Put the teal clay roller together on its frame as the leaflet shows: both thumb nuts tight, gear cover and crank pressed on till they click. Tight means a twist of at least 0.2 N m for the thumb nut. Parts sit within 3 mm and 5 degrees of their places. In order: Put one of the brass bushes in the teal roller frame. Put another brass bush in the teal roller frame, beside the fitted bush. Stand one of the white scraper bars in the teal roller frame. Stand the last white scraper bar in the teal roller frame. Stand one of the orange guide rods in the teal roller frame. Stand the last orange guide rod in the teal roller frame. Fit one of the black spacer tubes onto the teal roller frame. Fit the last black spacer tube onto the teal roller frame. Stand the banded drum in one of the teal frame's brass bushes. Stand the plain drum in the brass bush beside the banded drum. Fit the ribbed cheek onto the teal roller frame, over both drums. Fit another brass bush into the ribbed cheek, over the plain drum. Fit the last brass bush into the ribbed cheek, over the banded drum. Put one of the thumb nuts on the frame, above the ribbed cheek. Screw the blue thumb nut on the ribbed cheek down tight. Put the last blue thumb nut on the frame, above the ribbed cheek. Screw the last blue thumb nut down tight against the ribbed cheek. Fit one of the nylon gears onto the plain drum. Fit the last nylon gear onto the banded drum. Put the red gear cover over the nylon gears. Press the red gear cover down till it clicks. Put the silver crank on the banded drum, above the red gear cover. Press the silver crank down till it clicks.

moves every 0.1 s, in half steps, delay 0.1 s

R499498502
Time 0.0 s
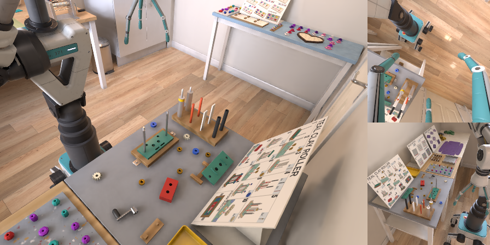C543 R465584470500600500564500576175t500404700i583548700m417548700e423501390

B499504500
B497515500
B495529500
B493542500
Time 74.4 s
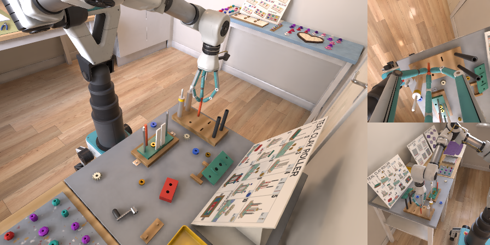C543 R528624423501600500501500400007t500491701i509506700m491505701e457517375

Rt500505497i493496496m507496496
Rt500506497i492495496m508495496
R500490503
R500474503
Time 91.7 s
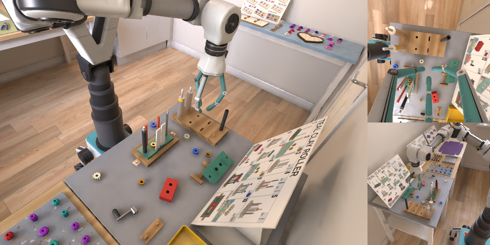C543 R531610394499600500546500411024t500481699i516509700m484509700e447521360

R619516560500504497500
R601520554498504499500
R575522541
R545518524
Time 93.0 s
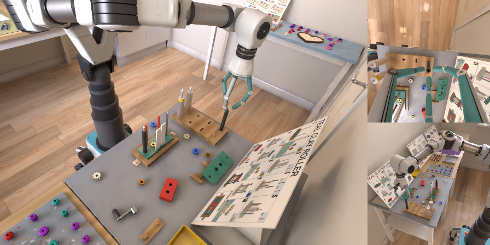C543 R552618404500600500543500410027t500480699i517510700m483510700e464532377

R497530500e504512501
hold
R499506504
hold
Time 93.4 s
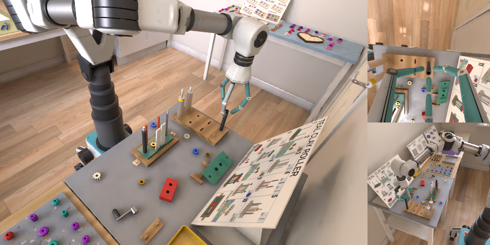C543 R551622404500600500543500410028t500479699i517510700m482510700e465533376

hold
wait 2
Rt500504500i495497500m505497500
hold
Rt500504500i495497500m505497500
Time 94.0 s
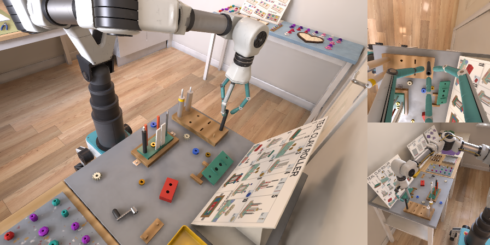C543 R551622404500600500543500410020t500483699i514508700m486508700e465533376

Rt500504500i495497500m505497500
Rt500504500i495497500m505497500
Rt500504500i495497500m505497500
Rt500501500i498499499m502498499
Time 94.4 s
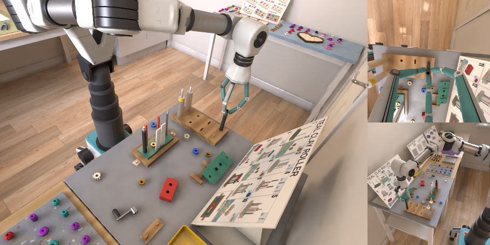C543 R551622404500600500543500410012t500486700i510506700m490506700e465533376

Rt500505498i493496497m507496497
Rt500507497i491494495m510494495
Ri491495496m509495496
R499490502i492495497
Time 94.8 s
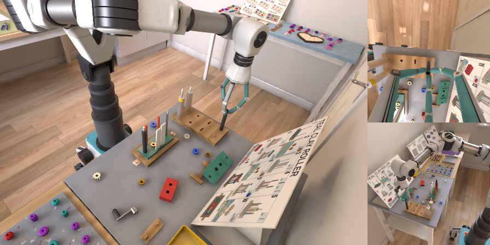C543 R551622404500600500543500410009t500487699i508505699m491505699e465533376

R499474502
R492448501
R477422497
R452408492
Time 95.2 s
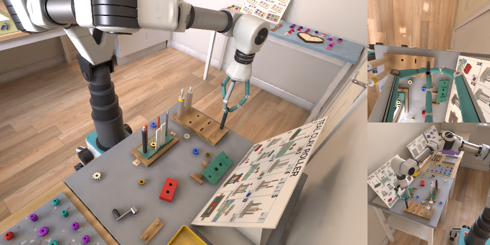C543 R551617403500600500543500410009t500487699i509505699m491505699e463529375

R429402483e440434454
R408408480e423432443
R394418475502500501500e411438435
R385428474e406448434
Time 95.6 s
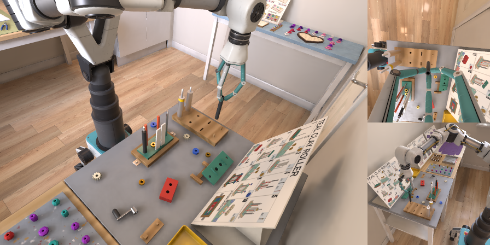C543 R539601400501600500543499410009t500487699i509505699m491505699e450517366

R381438473e401458435
R378444473e397462440
R375452473e393468444
R375458473i492494497m507494497e391474447
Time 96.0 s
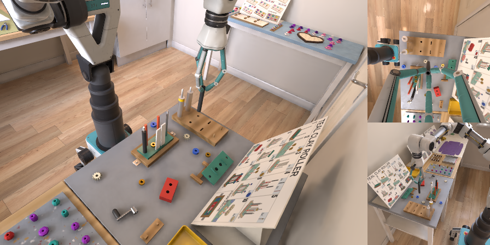C543 R518590395501600500543500410009t500487699i509505699m491505699e432509355

R378466473e391484450
R397480478e409494460
R429500486e439504471
R463510495e470508483
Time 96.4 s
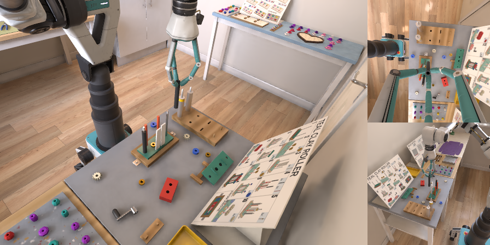C543 R498586390501600500543500410009t500487699i508505699m491505699e415507348

Re489506491
hold
hold
hold
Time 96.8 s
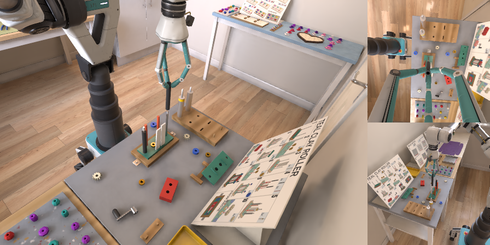C543 R495587389500600500543500410009t500487699i508505699m491505699e414508347

Ri493494497m508495497
hold
R500504503500498500500
R500508500
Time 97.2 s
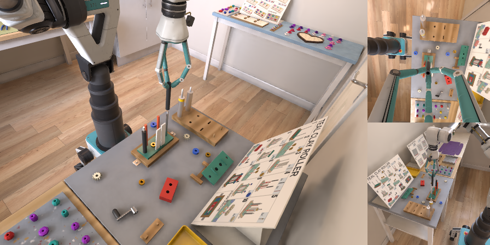C543 R495587390500600500543501410009t500487699i509505699m491505699e414508347

R500510500
R499508502
R500504503
R500504503
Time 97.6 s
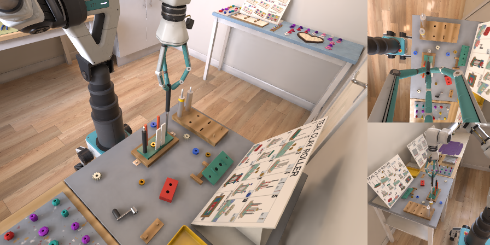C543 R495589389500600501544501410009t500487699i509505699m491505699e414509346

R500506503
R500508503
R499506504
hold
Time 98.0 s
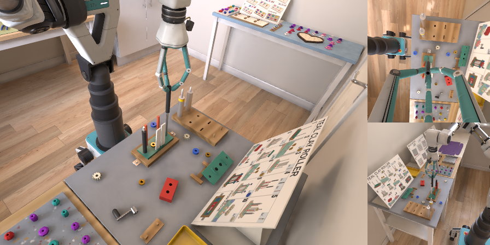C543 R495591389500600501544501410009t500487699i509505699m491505699e415509346

hold
hold
R500522503
R500550503
R499578502
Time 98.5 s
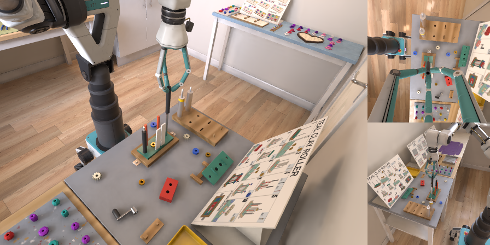C543 R495593389500600500544500410009t500487699i509505699m491505699e415511345

R500592503e513540484
R499600502e514542486
R499600504e516542487
R499588504
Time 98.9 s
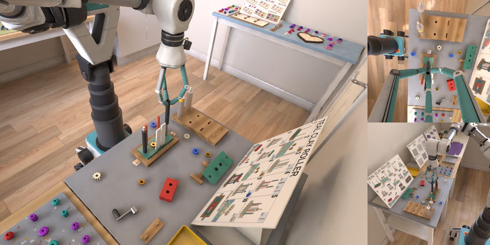C543 R495609389499600501544501410009t500487699i509505699m491505699e419518343

R500570503
R500544503
hold
hold
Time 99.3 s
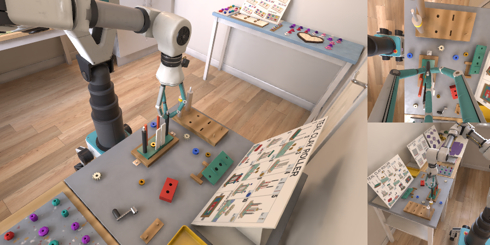C543 R495621389499600501544501410009t500487699i509505699m491505699e421522342

hold
hold
Rt500503499i497497498m503497498
Rt500501500i500500501m500500501
Rt500499500i501501500m499501500
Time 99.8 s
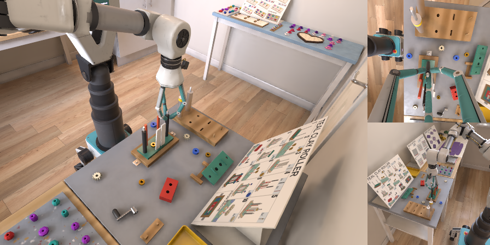C543 R495621389500600501544501410012t500486699i510505700m490505700e421523342

Rt500498500i501501500m499501500
Ri502501499m498501499
Rt500497500i503501500m498501500
Rt500497500i505503500m495503500
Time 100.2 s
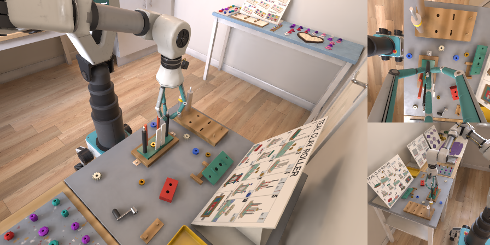C543 R495621389500600501544501410016t500483699i512506699m488506699e421523342

Rt500499500
Ri503502500
hold
R499486502
R499462502
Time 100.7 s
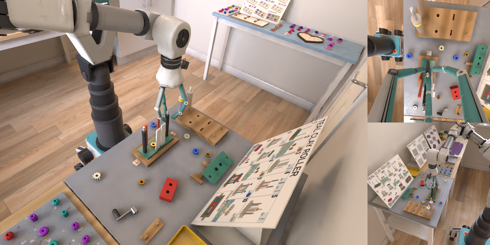C543 R495621389500600501544501410023t500482699i516509700m484509700e420522342

R500438503t500499500
R499424504
R505430517
R514444537e515472520
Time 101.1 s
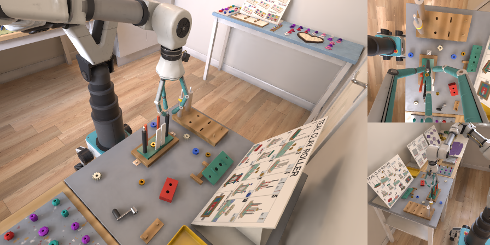C543 R495609389500600501543500410024t500481699i516509700m484509700e418518343

R525462567e540470533
R535472593500498500500e562472545
R541482611
R545488619500498500500
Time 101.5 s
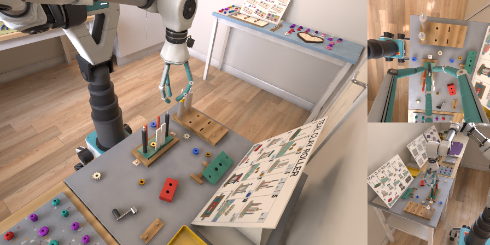C543 R499604400500600500544500410024t500481699i516509700m484509700e428512351

R543496612
R537506597500498500500
R527522571
R514544540e535518518
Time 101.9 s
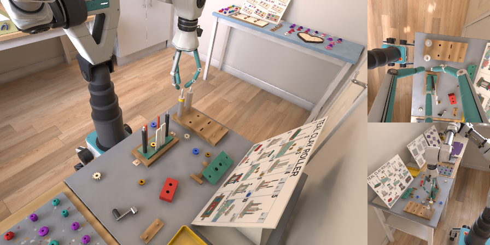C543 R507604418500600500545500411024t500481699i516509700m484509700e441512360

R505558517e520522504
R499562504
R497550503
R497530503
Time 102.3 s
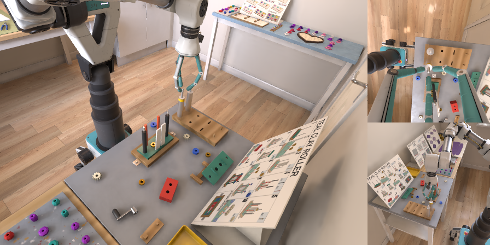C543 R508615422500600500545501411024t500481699i516509700m484509700e444516361

hold
R500502503
hold
hold
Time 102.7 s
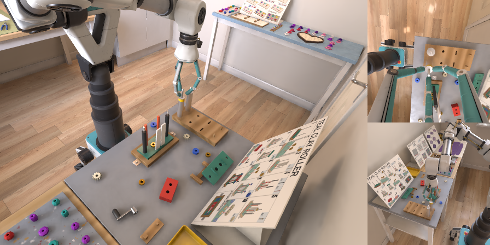C543 R508617422500600500545500411024t500481699i516509700m484509700e445517361

hold
R500514503t500497500i503502500m497502500
R499530502t500494500i505503500m495503500
R499536502498502499500
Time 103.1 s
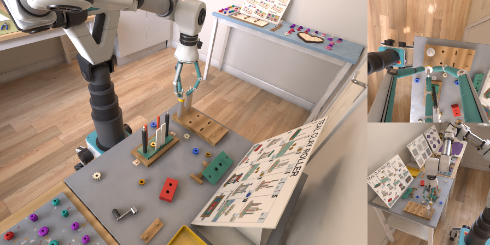C543 R508620421500600500545501411033t500477699i520511700m481511700e445518361

R499528502
R497516503
hold
hold
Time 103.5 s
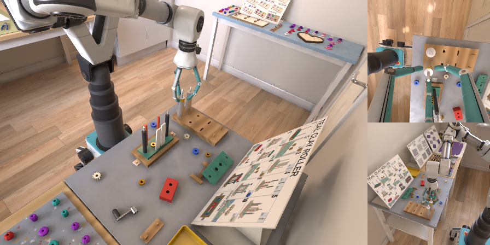C543 R508623421501600500544500410035t500475699i521512700m479512700e446519360

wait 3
Rt500502500i497499500m503499500
Rt500504500i495498500m505498500
R500498503t500504500i496497500m504497500
Rt500504500i496497500m504497500
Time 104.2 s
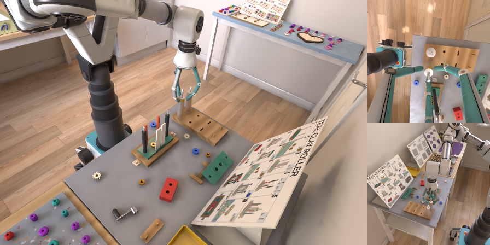C543 R508623421501600500544500410027t500479699i517510700m483510700e446520360

Rt500504500i496497500m504497500
Rt500504500i495498500m505498500
Rt500500501i499500500m501500500
Rt500503499i494497498m506497498
Rt500508497i489493495m511493495
Rm512493495
R500496503
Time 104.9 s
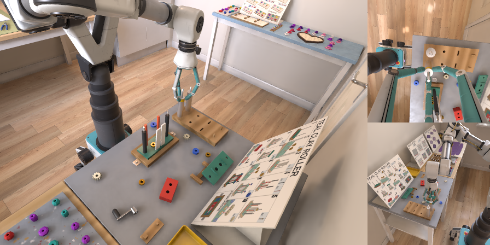C543 R508623421500600500544500410020t500483699i514508699m486508699e446520360

R500482503m511494496
R500462503i490495497
R499432502500498500500
R493404497500496500500e467456496
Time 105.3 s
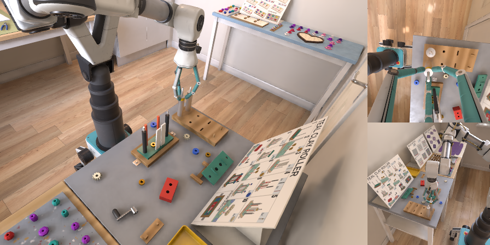C543 R508620421501600500544500410020t500483699i514508699m486508699e445517360

R477388484500492500500e447450486
R460384467500484500500e429452473
R440398446500476500500e414470456
R429414429499470502500e402482446
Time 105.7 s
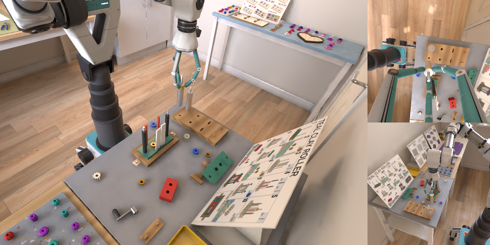C543 R502600416501600500552500415020t500483699i514508700m486508699e434509356

R426434414499464502500e394498440
R427448402499462502500e393512439
R436464391499460502500e394526440
R448476383499458502500e403538445
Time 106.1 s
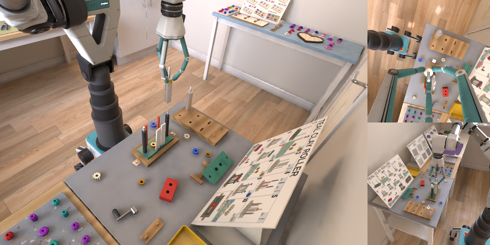C543 R491591402501600500567499426020t500483699i514508700m486508699e415510346

R463490380499460502500e415544452
R475500385499462502500e429544460
R484512415499472502500i489495496m510493496
R490520448499482502500
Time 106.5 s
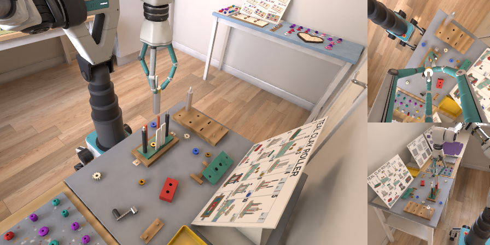C543 R485589381501600501583500444020t500483699i514508700m486508699e402517339

R496516479
hold
hold
hold
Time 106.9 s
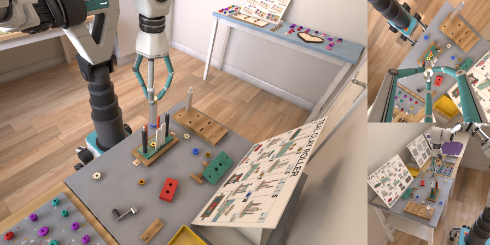C543 R484592376500600501586500448020t500483699i514508699m486508699e401519337

R499512504
R499532504
R499556504
R500570503
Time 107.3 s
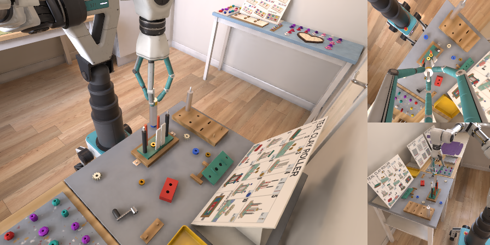C543 R484597376500600500586500448020t500483699i514508699m486508699e401522337

R500580503e504538488
R500580503498502499500e502536488
R499570504e500530490
R499554504
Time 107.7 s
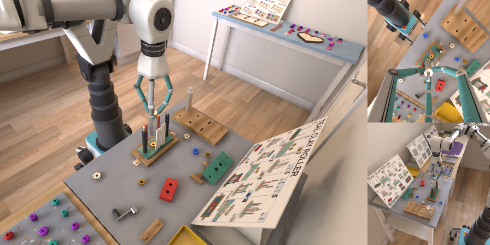C543 R484610376500600500585500448020t500483699i514508699m486508699e403527335

R499532504
hold
hold
hold
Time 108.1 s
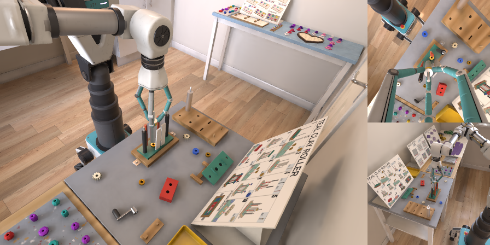C543 R484616376501600500585499447020t500483699i514508699m486508699e403529334

hold
R499502502
R499506502i490494496m510494496
R499506502
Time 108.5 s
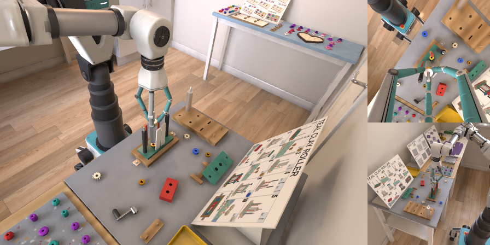C543 R484617376501600500585499448020t500483699i514508699m486508699e403530334

R499504502
R499502504
R499504504
R499504504
